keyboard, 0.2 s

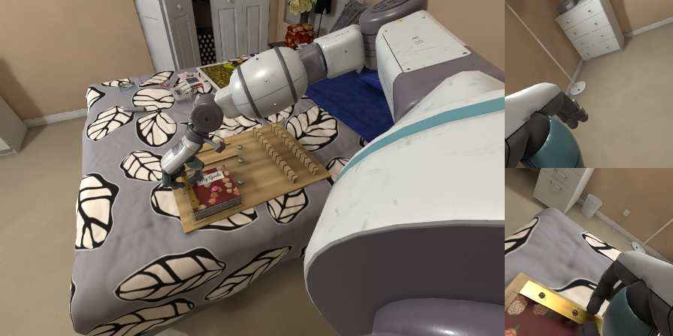R -208 540 468, 3 100 5, -93 5 -35, 4, tips 24 39 133, 27 72 135, 8 55 84. L -712 225 -61, 0 100 0, 87 0 -50, 119, tips 22 14 152, 30 -130 154, 6 -130 154. Base. Head -60 45. Camera 1298, 0 71 71, 100 0 0

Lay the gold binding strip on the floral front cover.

R> f5 s1 x4
